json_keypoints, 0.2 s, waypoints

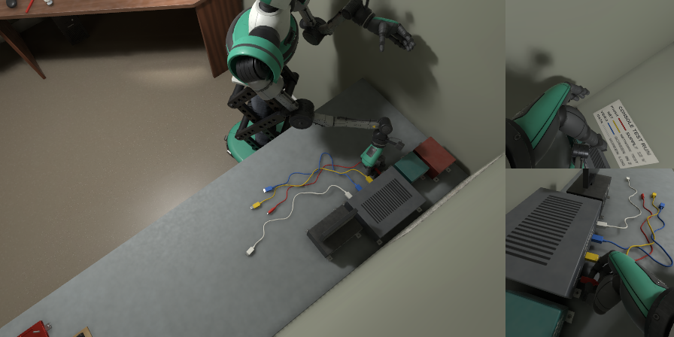R 573 -286 18, 48 -13 -87, -60 -77 -22, 1, tips 17 34 106, 19 56 108, 7 45 63, -10 43 56, -22 42 51. L 475 9 436, 50 -86 -12, -85 -51 11, 96, tips 15 12 123, 21 -106 124, 4 -106 125, -13 -107 122, -28 -104 102. Base. Camera 324 -968 1465, -17 35 -92, 95 32 -6
{"right": {"points": [515.3, -269.8, 122.5, 579.4, -277.4, 20.8, 566.6, -293.7, 16.2], "thumb": [17.4, 34.1, 106.2], "index": [18.5, 55.7, 108.3], "middle": [6.7, 45.0, 62.9], "ring": [-10.0, 42.7, 56.1], "little": [-21.9, 41.8, 51.0]}, "left": {"points": [415.3, 112.2, 450.4, 425.9, -20.5, 442.7, 524.8, 38.9, 430.1], "thumb": [15.0, 12.0, 123.1], "index": [21.1, -105.7, 124.2], "middle": [4.0, -106.2, 125.3], "ring": [-12.5, -106.8, 121.6], "little": [-28.1, -104.4, 102.2]}, "base": [0.0, 0.0, 0.000]}

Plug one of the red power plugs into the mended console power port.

{"right": {"points": [522.3, -272.0, 123.8, 586.5, -280.3, 22.3, 574.6, -295.9, 18.0], "thumb": [21.4, 58.0, 90.3], "index": [24.5, 31.7, 90.4], "middle": [6.7, 44.7, 63.3], "ring": [-10.0, 42.7, 57.0], "little": [-21.0, 40.8, 52.1]}, "left": {"points": [416.6, 112.2, 451.3, 426.5, -20.4, 442.2, 525.6, 38.5, 430.0]}, "base": [-0.3, 0.2, 0.000]}
